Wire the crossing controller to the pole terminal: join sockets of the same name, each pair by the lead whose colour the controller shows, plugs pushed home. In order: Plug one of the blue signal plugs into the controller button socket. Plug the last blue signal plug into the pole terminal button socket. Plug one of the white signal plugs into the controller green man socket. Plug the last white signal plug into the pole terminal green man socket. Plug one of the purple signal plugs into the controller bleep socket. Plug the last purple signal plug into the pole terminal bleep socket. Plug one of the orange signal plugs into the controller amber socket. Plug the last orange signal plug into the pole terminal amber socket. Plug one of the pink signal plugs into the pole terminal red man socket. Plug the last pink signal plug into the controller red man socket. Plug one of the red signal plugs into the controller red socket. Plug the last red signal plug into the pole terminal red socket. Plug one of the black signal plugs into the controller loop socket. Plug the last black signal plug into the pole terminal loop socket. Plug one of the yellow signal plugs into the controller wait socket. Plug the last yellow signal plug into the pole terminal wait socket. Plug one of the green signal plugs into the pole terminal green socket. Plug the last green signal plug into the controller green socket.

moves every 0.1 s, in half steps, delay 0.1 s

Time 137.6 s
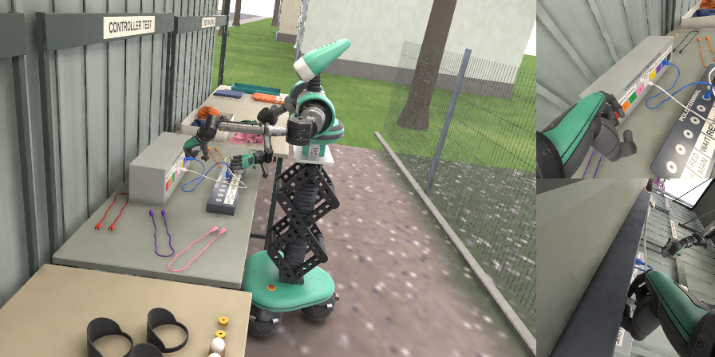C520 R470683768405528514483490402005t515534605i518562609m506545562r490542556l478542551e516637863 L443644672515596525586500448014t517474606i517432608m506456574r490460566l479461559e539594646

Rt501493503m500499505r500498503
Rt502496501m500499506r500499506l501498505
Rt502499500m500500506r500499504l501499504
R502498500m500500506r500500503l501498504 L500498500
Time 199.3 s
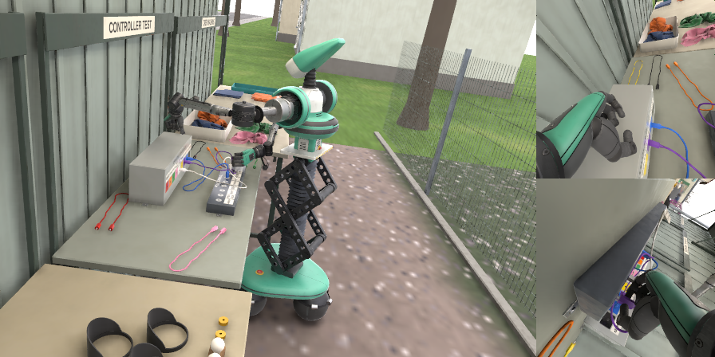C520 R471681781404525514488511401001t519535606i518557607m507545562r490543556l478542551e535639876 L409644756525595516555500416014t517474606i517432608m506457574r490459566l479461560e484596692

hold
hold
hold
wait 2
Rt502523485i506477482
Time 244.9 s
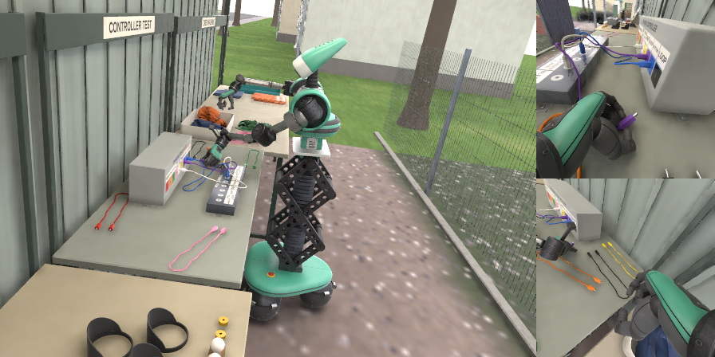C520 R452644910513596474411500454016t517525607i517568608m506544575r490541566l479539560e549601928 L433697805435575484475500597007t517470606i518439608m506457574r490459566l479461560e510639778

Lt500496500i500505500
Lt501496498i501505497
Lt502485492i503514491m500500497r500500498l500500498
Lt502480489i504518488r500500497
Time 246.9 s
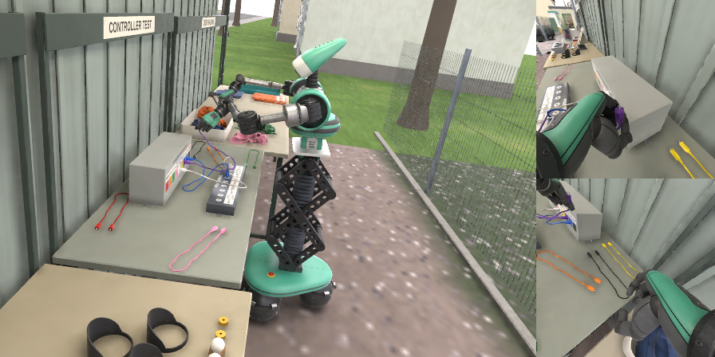C520 R452644910513596474411500454016t517525607i517568608m506544575r490541566l479539560e549601928 L422648799441580508526510596000t518459605i519450607m506455562r490458556l478458551e490617743

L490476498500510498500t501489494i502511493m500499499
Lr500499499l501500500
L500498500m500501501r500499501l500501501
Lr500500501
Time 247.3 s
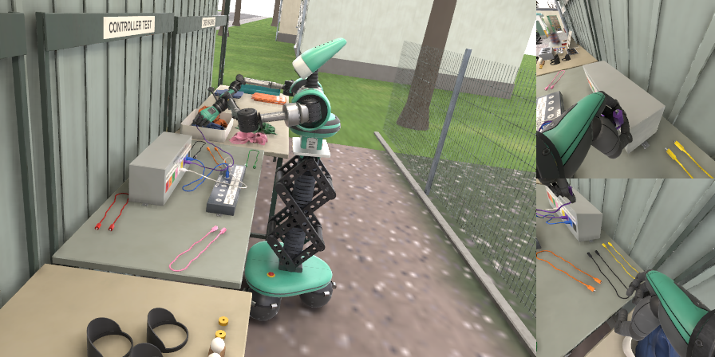C520 R452644910513596474411500454016t517525607i517568608m506544575r490541566l479539560e549601928 L420643798443581512533510594000t518459606i520450608m506454561r490457555l478458550e489613739

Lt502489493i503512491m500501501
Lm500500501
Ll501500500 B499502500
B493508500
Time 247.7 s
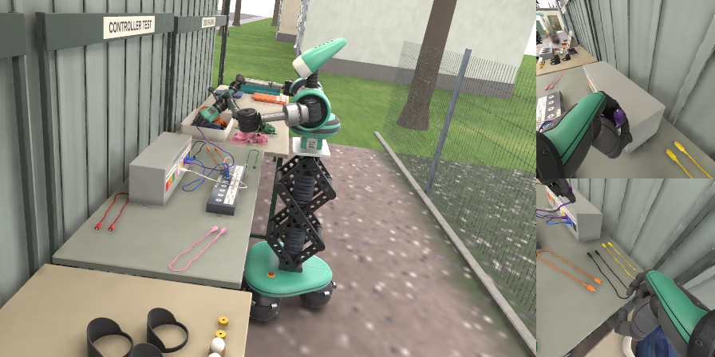C520 R452644910513596474411500454016t517525607i517568608m506544575r490541566l479539560e549601928 L420643798442581512533510594000t517459606i519450608m506455562r490457556l478458551e489613739

B485517500
B477526500
B472533500
B468537500
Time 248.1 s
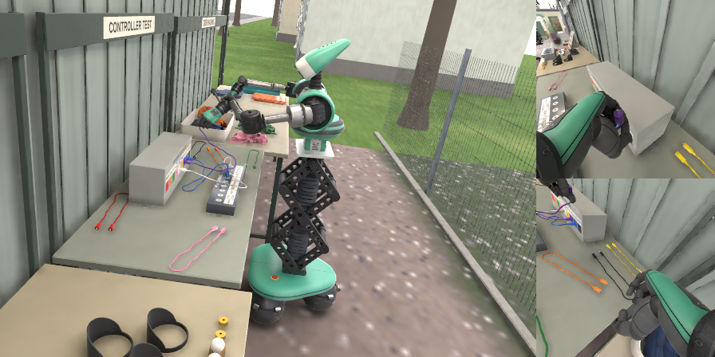C520 R458645903514595473411500454016t517525607i517568608m506544575r490541566l479539560e554601922 L426643791443581511533510594000t517459606i519450608m506455562r490457556l478458550e494613732

B466539500
B467538500
B471534500
B477527500
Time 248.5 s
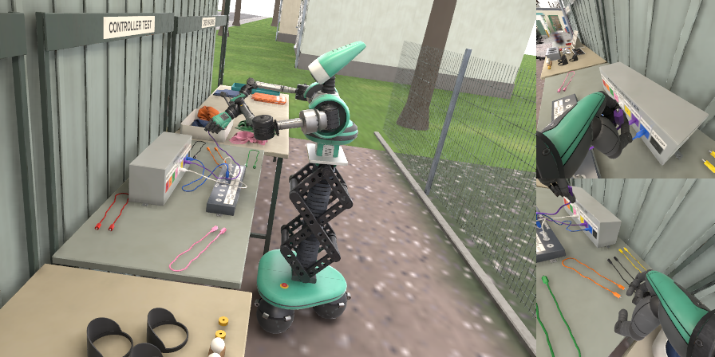C520 R473644884513596474411500454016t517525607i517568608m506544575r490541566l479539560e569601902 L441643771442581512533510594000t517459606i519450608m506455562r490457556l478458550e510613712

B484519500
B492509500
hold
hold
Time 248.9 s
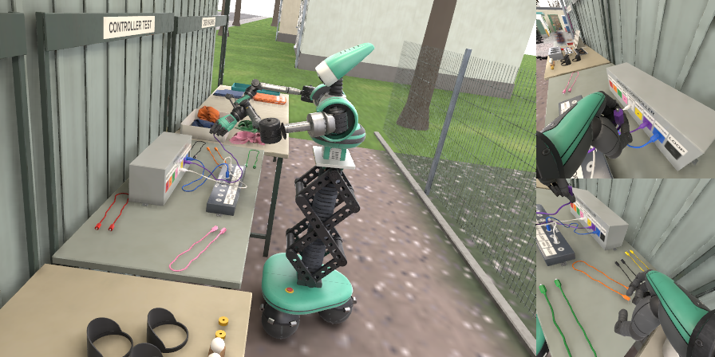C520 R477644878513596474411500454016t517525607i517568608m506544575r490541566l479539560e574601897 L446643766442581512533509594000t517459606i519450608m506455562r490457556l478458550e514613707

hold
hold
hold
Le502510502
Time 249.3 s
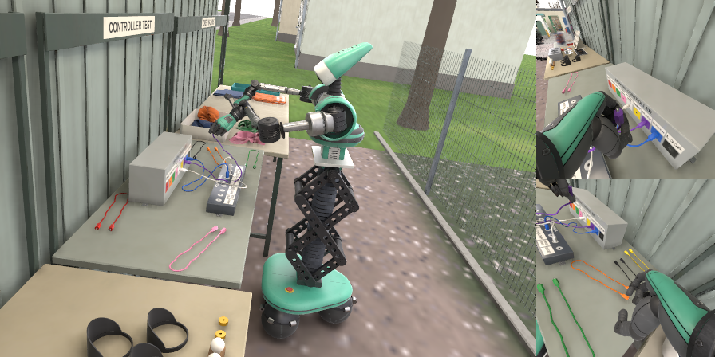C520 R477644879513596474411500454016t517525607i517568608m506544575r490541566l479539560e573601897 L445643767442581512533510594000t517459606i519450608m506455562r490457556l478458550e514613707

Le510536507
Le519560515
Lt502487492i503513490e525570523
Lt503484490i504516488e529570527
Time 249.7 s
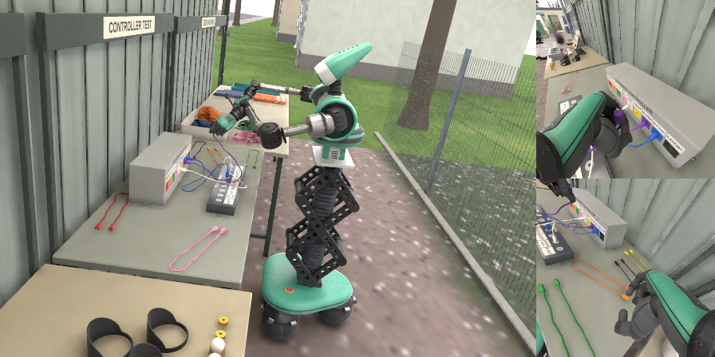C520 R476645879513596474411500454016t517525607i517568608m506544575r490541566l479539560e573601897 L445643767443581512533510594000t517459606i519450608m506455562r490457556l478458550e517623710

Lt503482488i504518486e532568532
Lt504480485i505520483e536564538
L500502500t504478483i505521481e538560542
Lt505476481i506522479e540552548
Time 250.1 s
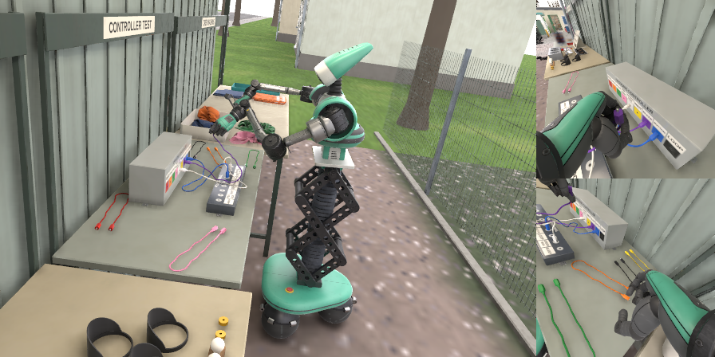C520 R477644879513596474411500454016t517525607i517568608m506544575r490541566l479539560e573601897 L445643767443581512533509594000t517459606i519450608m506455562r490457556l478458550e522634715

L500502498e536542542
Le521522525
Lt504478484i505521482
Lt503482488i504518486m500500499r500499499l500499499
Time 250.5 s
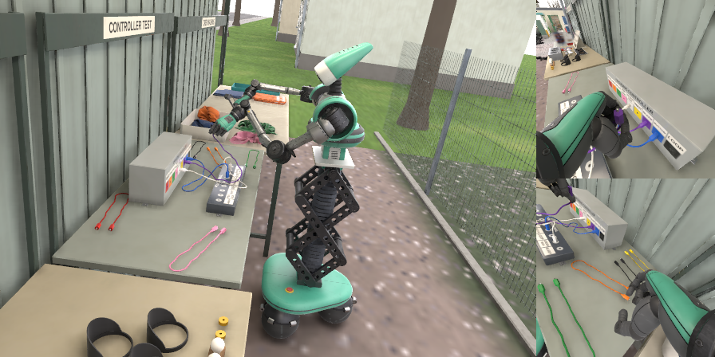C520 R477644879513596474411500454016t517525607i517568608m506544575r490541566l479539560e573601897 L445643766442581512533510594000t517459606i519450608m506455562r490457556l478458550e529642723

Lt502486491i503514489m500499498r500499498
Lt502488493i503512491m500500499r500499499
L502498502496502500500
L506496502492504500500m500501501r500500501l500501501
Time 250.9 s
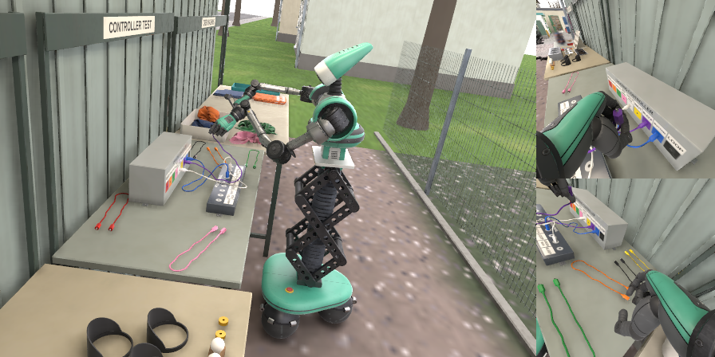C520 R477644879513596474411500454016t517525607i517568608m506544575r490541566l479539560e573601897 L445643767442581511533510594000t517459606i519450608m506454561r490456554l478457550e529642723

L508496504482512503500
L508496506470520503500m500500501
L510496507462524504500
L512496509456528506500l501500500
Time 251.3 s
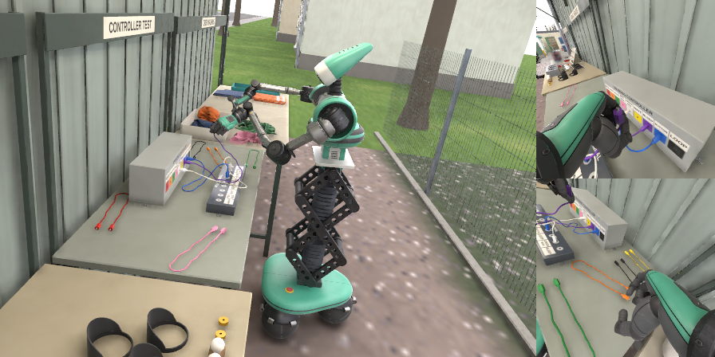C520 R477644879513596474411500454016t517525607i517568608m506544575r490541566l479539560e573601897 L447642767442581504542526587000t517459606i519450608m506455562r490456555l477458550e529642721

L515498511454530506500
L517500511454530506500
L519500511454530506500e492490462
L521500511452530504500
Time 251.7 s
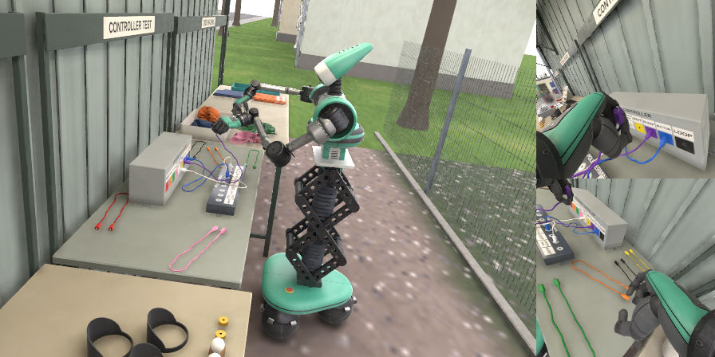C520 R477644879513596474411500454016t517525607i517568608m506544575r490541566l479539560e573601897 L450642769437577490556553563000t517459606i519450608m506455562r490456555l478458550e528642715

L521502513452530504500
L523502513454530506500
L525504513454530506500
L525504513454530506500
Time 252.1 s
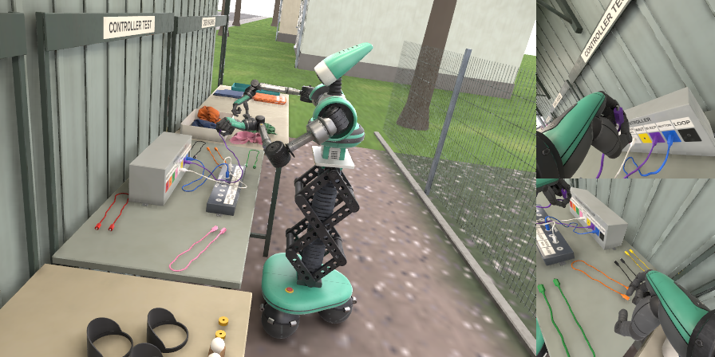C520 R477644879513596474411500454016t517525607i517568608m506544575r490541566l479539560e573601897 L455642772430568478564574524000t517459606i519450608m506455562r490456555l478458550e527639705

L525506515454530504500e494480462
L525506515454530504500e492478462
L525508513454530506500e494478462
L525510513454530506500e496480462
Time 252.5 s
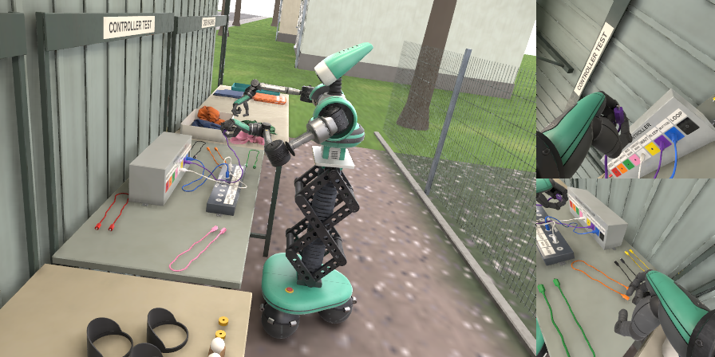C520 R477645879513596474411500454016t517525607i517568608m506544575r490541566l479539560e573601897 L460644774422556473561577484000t517459606i519450608m506455562r490456555l478458550e526635698

L525510511454530506500e498476464
L525512511452530504500t502486491i503514489e498476464
L523512511452530504500t502488492i503513490r500501500e496474466
L523514511454530504500t502489494i502510493m500500501l500500501e496472466
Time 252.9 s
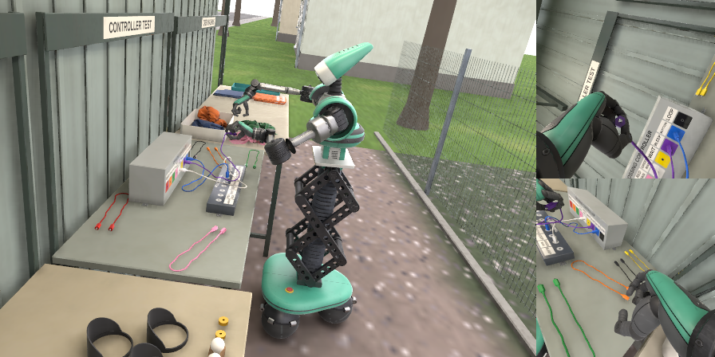C520 R477644879513596474411500454016t517525607i517568608m506544575r490541566l479539560e573601897 L464645776415545473552570450000t517459606i519450608m506455562r490456555l478458550e525631692

L523514511454530506500t502486491i503512490r500501501e498470468
L520516509454530506500t503484489i504515488m500500501e498468468
L518518507454530504500t503482487i504517486e499466470
L516520507454530504500t504479484i505519483e497466472
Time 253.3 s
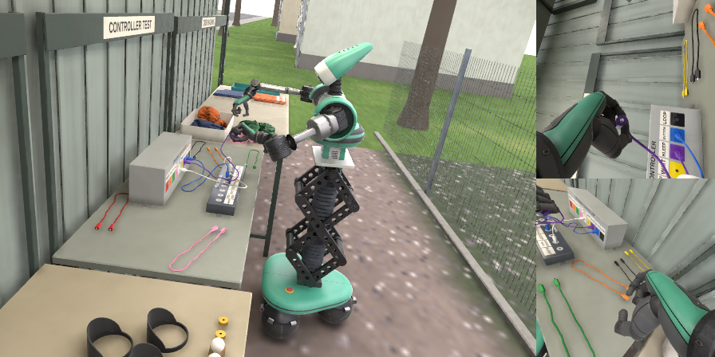C520 R477644879513596474411500454016t517525607i517568608m506544575r490541566l479539560e573601897 L468648779408532479535550421000t517459606i519450608m506455563r490457556l478458551e525625686

L516518505454530504500e497464474
L514522503452530504500t503483487i504516486m500499498r499499498l500499498e497462476
L510528504458528504500t504479483i505521481e499468480
L508540504466524504500t503482487i504518485e498480492
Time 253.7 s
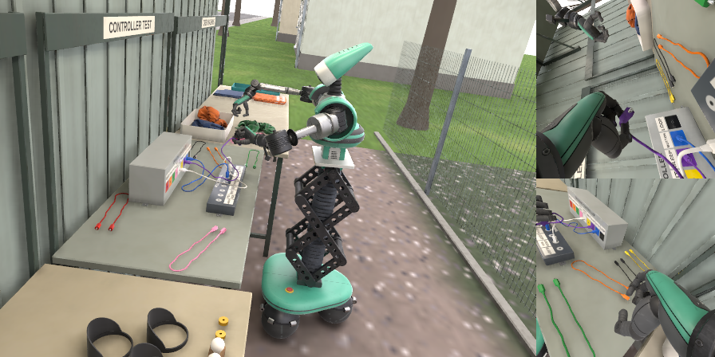C520 R477644879513596474411500454016t517525607i517568608m506544575r490541566l479539560e573601897 L471652780403523490515520403000t517458606i519450608m506454562r490457555l478458550e524618681

L506544502478514503500t503485490i504515488l501500500
L504538502490506500500t502486491i503514489
L502524502t503484490i504516488m500501501
L500510500t503483488i504517486r500500501l500501501
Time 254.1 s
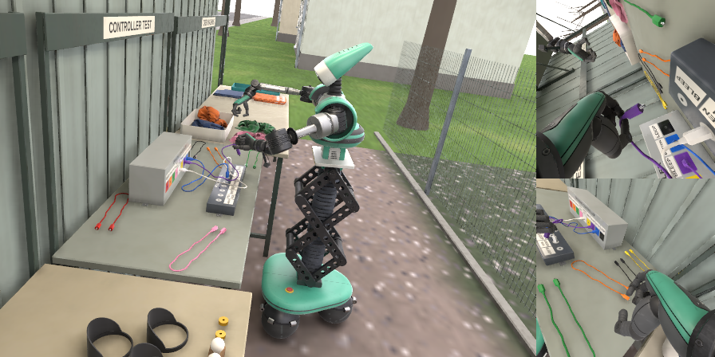C520 R477644879513596474411500454016t517525607i517568608m506544575r490541566l479539560e573601897 L472661781402521496506507400000t517459606i519450608m506454561r490456555l478457550e524617680

Lt503485491i504515489
Lt502488493i503512491
hold
hold
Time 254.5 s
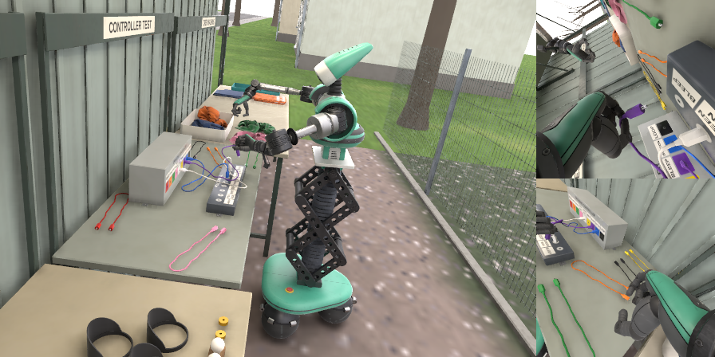C520 R477644879513596474411500454016t517525607i517568608m506544575r490541566l479539560e573601897 L472661781402521496506507400000t517459606i519450608m507455562r490457556l477458551e524617680

hold
hold
L500498500
hold
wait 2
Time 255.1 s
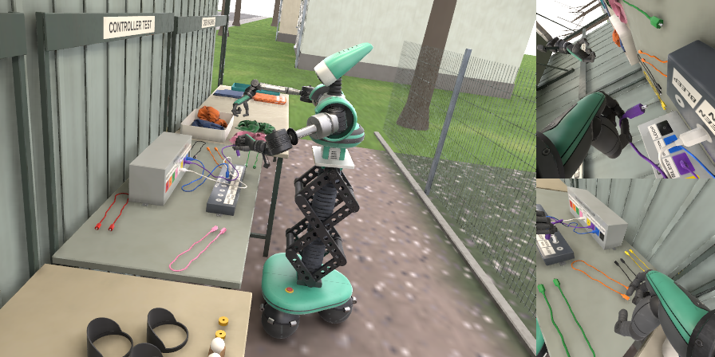C520 R477644879513596474411500454016t517525607i517568608m506544575r490541566l479539560e573601897 L472661781402521496506507400000t517459606i519450608m507455562r490457556l477458551e524617680

L496496502504496498500
L494494504508492494500
L492492508515486489500
L488492509523478483500
L483492511529472479500
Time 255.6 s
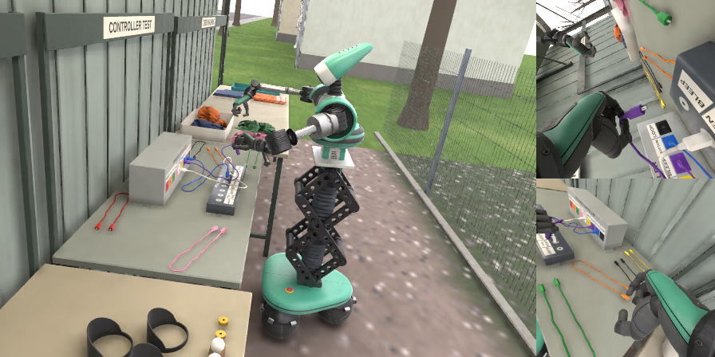C520 R477644879513596474411500454016t517525607i517568608m506544575r490541566l479539560e573601897 L471660782404526492512512401000t517459606i519450608m507455562r490457556l477458551e524619682

L481492515533468476500
L477492517535468474500e492520540
L473494517535466474500t502487492i503513490m500500501e490516543
L471496517535466474500t502488493i503512491
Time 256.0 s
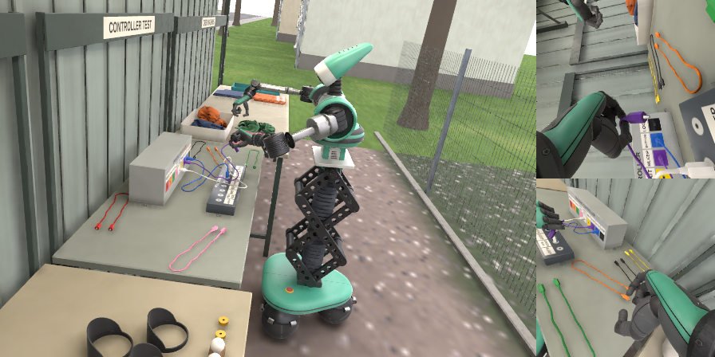C520 R477644879513596474411500454016t517525607i517568608m506544575r490541566l479539560e573601897 L466660784415548479539532414000t517459606i519450608m507455562r490457556l477458551e522624691

L471500519535468474500t502487492i503513490
L467498520535468476500l501500500
L465500520533468474500t502488493i503512491
L465504520533468474500
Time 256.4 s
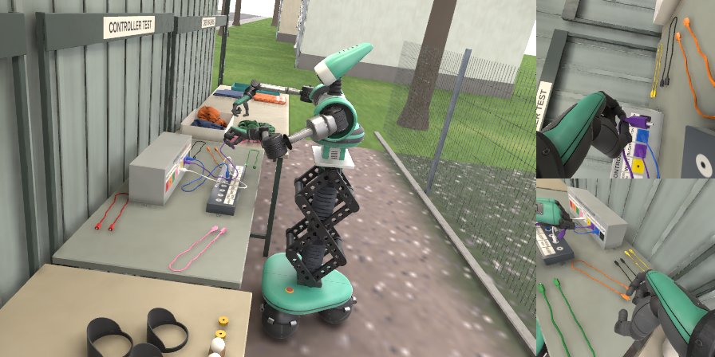C520 R477644879513596474411500454016t517525607i517568608m506544575r490541566l479539560e573601897 L461660788429566475561541433000t517459606i519450608m507455563r490457556l478458551e521628698

L465506520535468476500
L463508520535466476500t502487492i503513490
L463510518535466474500t502488493i503512491e498504550
L465514518535468474500
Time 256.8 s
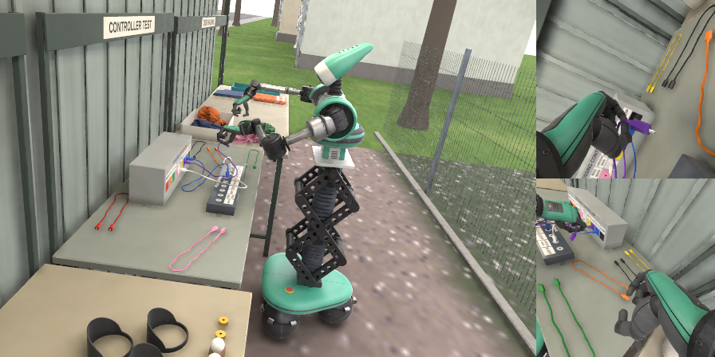C520 R477644879513596474411500454016t517525607i517568608m506544575r490541566l479539560e573601897 L454662792449583479582541460000t517459606i519450608m507455563r490457556l478458551e521631709

L467516516535468476500t502487492i503513490
L469522516533468476500
L471524513533468476500
L473526511535468474500t502488493i503512491
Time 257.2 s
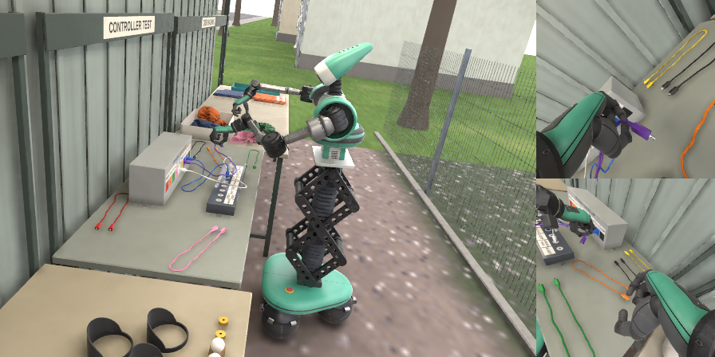C520 R477644879513596474411500454016t517525607i517568608m506544575r490541566l479539560e573601897 L447667797472596493596528494000t517459606i519450608m507455563r490457556l478458551e522632722

L476532509535468474500t502486491i503515489
L478538507535468476500t502488493i503512491e497488528
L482544505533468478500t503486491i504515489e491478518
L486560505521478485500t503483489i504517487e491478514
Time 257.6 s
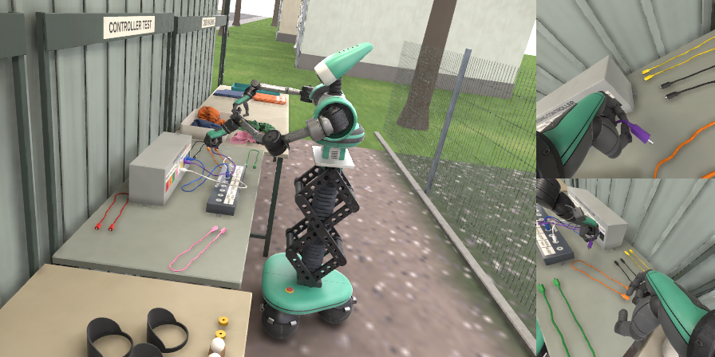C520 R477644879513596474411500454016t517525607i517568608m506544575r490541566l479539560e573601897 L443674799488599510598510518000t517459606i519450608m507455563r490457556l478458551e523632727

L492576504512490491500t504481487i505519485e493484514
L496566500t503483489i504517487e495490510
L498542500t502487492i503513490m500500499r500500499e496492506
L502530500t502488493i503512491e498494506
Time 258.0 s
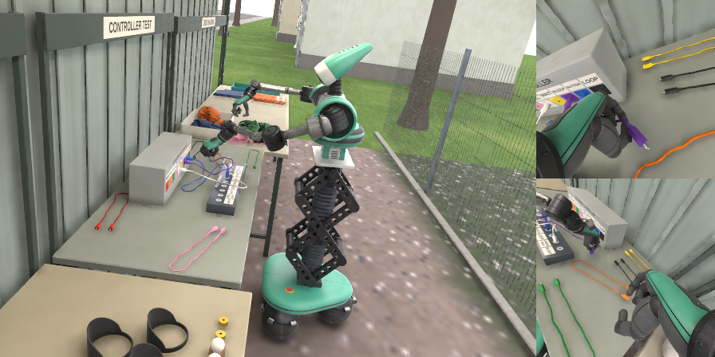C520 R476644879513596474411500454016t517525607i517568608m506544575r490541566l479539560e573601897 L441687800494598520596500529000t517459606i519450608m507455563r490457556l478458551e521628730

L502526500e500496508
L502530498t502487492i503513490r500500501e500496510
L502534500t503485490i504515488m500500501e501500514
L500532500t503482488i504518486e505502516
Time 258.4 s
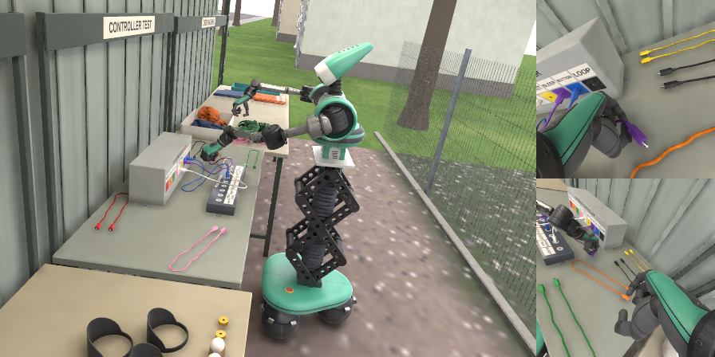C520 R477644879513596474411500454016t517525607i517568608m506544575r490541566l479539560e573601897 L441693800494598520596500529000t517459606i519450608m507455562r490457555l478458550e521627732

L500526500t504480486i505519484e505504514
L500514500t504478483i505521481r500500499e504504510
L502506500t505476481i506523479
hold
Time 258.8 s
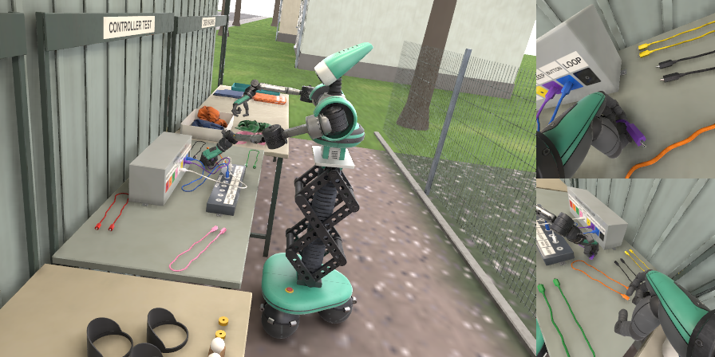C520 R477644879513596474411500454016t517525607i517568608m506544575r490541566l479539560e573601897 L441699800494598520596500529000t517458606i519450608m507455563r490457556l478458551e522628735

hold
L500498500500498500500
L500500500498498500500t504481488i504517486m500500501r500501501l500500501
Lt499502504i499497501m500500502r500500503l501503503
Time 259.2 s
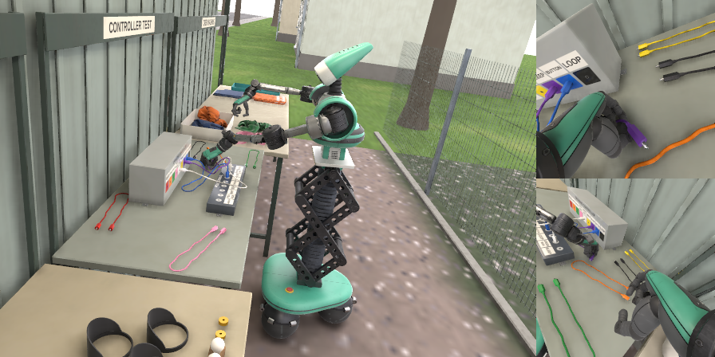C520 R477644879513596474411500454016t517525607i517568608m506544575r490541566l479539560e573601897 L441699800494598520596500530000t517458606i519450608m507455563r490457556l478458550e522628735

Lt497524509i496473507m500503508r500503507l501502505
L500498498t497529508i496468507m500501506r500502505l501502507
L502498498t497527505i497474504m500500505r500501503
L502502498500500498500t497522501i498483501m500499505r500500502
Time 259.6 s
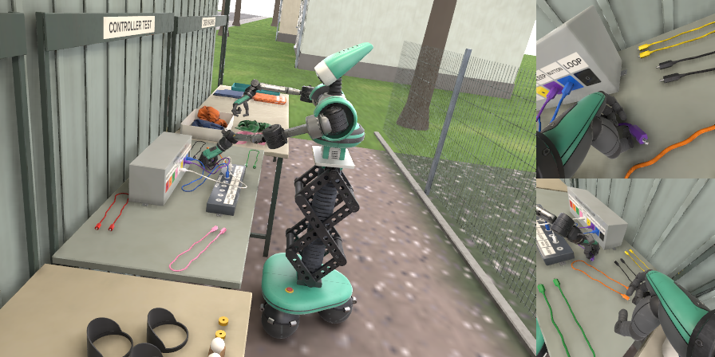C520 R477644879513596474411500454016t517525607i517568608m506544575r490541566l479539560e573601897 L441698800493598520595501530014t515472612i516430614m507457569r490459562l479461556e522627735

L502504498t497517500i499489500r500500502l500500502
L502502498t498514500r500500502
L502500498r500500502
L502498500t501504500i500499500r500500502
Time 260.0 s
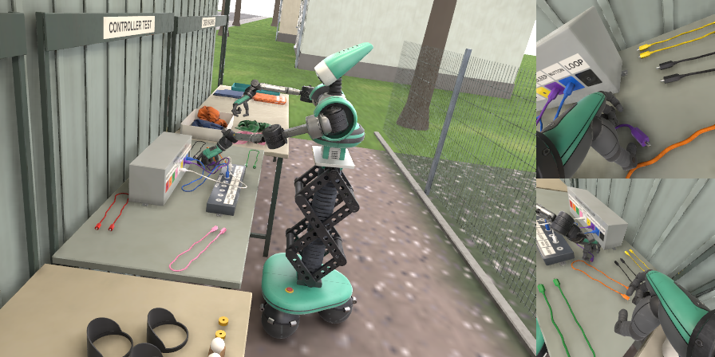C520 R477644879513596474411500454016t517525607i517568608m506544575r490541566l479539560e573601897 L441697800494598520595500530045t513495613i515412615m507456574r490459564l478461559e522627734

L500498500t502500500i500503500
L500496500t503495500i501505500
Lt502493500
Lt501493500i500503500
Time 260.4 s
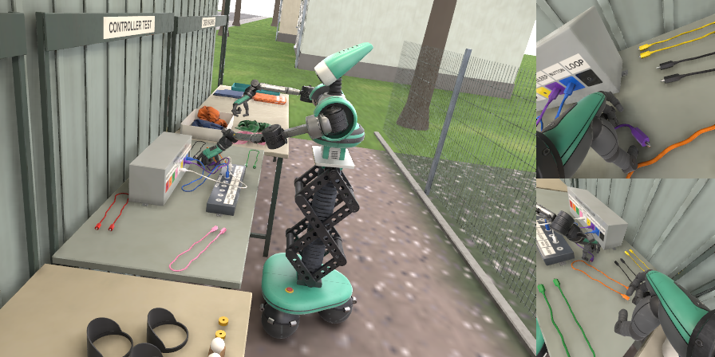C520 R477644879513596474411500454016t517525607i517568608m506544575r490541566l479539560e573601897 L441697800494598519595500530044t515495613i515415615m507456574r490459566l478461560e522627734

hold
hold
L506490502
L510480502
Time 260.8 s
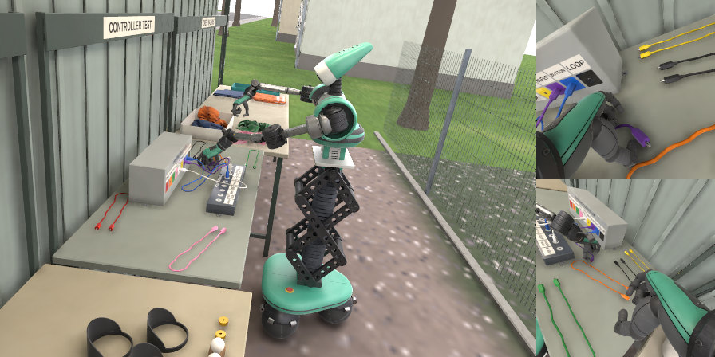C520 R477644879513596474411500454016t517525607i517568608m506544575r490541566l479539560e573601897 L441697800494598519595500530038t515490613i515417615m507456574r490459566l478461560e522627734

L512464503
L512452501
L510442500
L506442496t500497497i501503496e486476469
